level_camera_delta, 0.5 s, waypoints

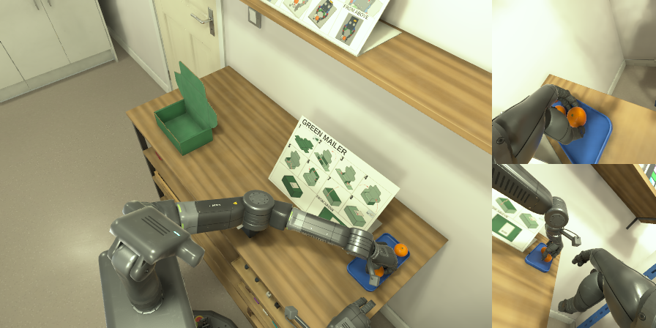R 283 964 258, 41 87 29, 72 -50 49, 84, tips 15 -1 124, 24 96 125, 6 100 126, -10 40 66, -21 39 60. L 424 1075 430, 3 100 1, -99 3 -11, 37, tips 15 -19 124, 23 -71 125, 6 -72 125, -9 -40 58, -21 -40 53. Base. Camera 1932, 0 78 63, 100 0 0

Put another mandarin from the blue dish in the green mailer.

R500500500500500500482t500510500i500493500m500491499r500500500l501500500 L460420480500500500485t500490498i499505499m500506498r499497498l500499499 B500500500
